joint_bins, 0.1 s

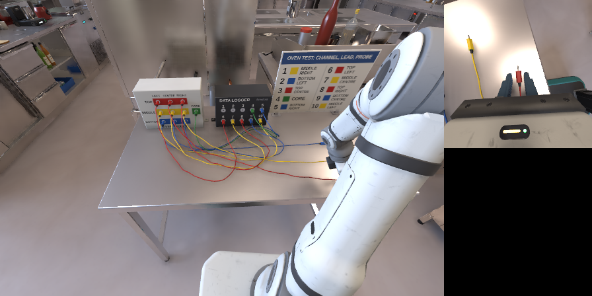R joints 25 18 125 -51 37 111, 425 -284 33, -4 -50 -86, -100 8 0, 24. Torso joints 438. Base. Head 3 46. Camera 4 154 591, 70 4 -72, 5 -100 0

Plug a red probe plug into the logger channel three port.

128 130 129 124 126 132 57 128 128 128 128 128 128
